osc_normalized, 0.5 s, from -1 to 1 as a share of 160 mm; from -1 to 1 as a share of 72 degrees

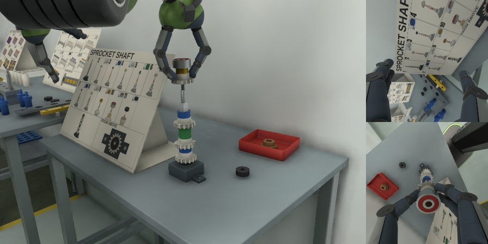R 367 -164 241, -2 2 -100, -71 70 2, 28, tips 0 -21 144, 12 23 147, -12 24 147. L 403 221 263, 69 0 -72, -72 0 -69, 126, tips 0 75 145, 12 -74 147, -12 -74 147. Base. Camera -205 -493 350, 82 48 -32, 49 -87 -4

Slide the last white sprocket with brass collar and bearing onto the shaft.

[0.001, -0.003, -0.326, 0.000, 0.000, 0.000, 0.80, 0.000, 0.000, 0.000, 0.000, 0.000, 0.000, 0.000, 0.000, 0.000, 0.000, 0.000, 0.000, 0.000, 0.000, 0.000, -1.00, 0.000, 0.000, 0.000, 0.000, 0.000, 0.000, 0.000, 0.000, 0.000, 0.000, 0.000, 0.000]
